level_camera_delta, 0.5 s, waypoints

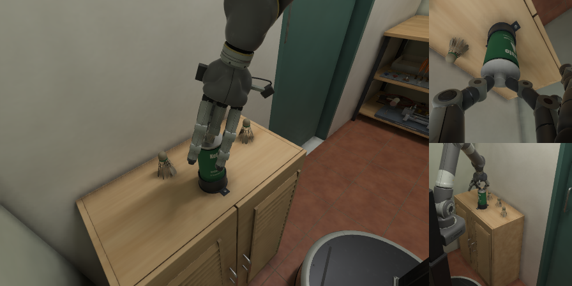R -31 322 427, -34 94 1, -3 0 -100, 17, tips 0 -22 176, 30 102 173, 0 18 178, -30 102 173. Camera 515, -4 65 76, 100 6 0

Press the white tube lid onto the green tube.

R500518500500500500485t500506497i500498501m500491496r500497501
